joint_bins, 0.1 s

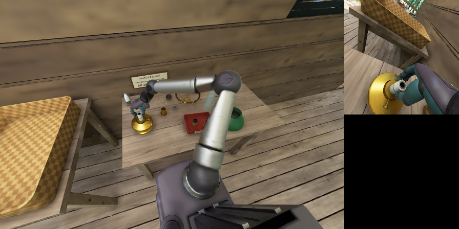R joints 36 57 72 98 -32 39 -38, 516 200 137, -4 1 -100, 27 96 0, 23, tips 15 26 124, 24 64 125, 6 64 126, -10 43 56, -22 42 51. Torso joints 591. Base. Head -17 52. Camera 14 131 730, 59 -18 -79, -29 -96 0

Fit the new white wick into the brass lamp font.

128 128 128 128 128 128 128 72 128 126 128 128 130 128 128 130 128 128 128 128 128 128 128 128 128 128 128 128 128
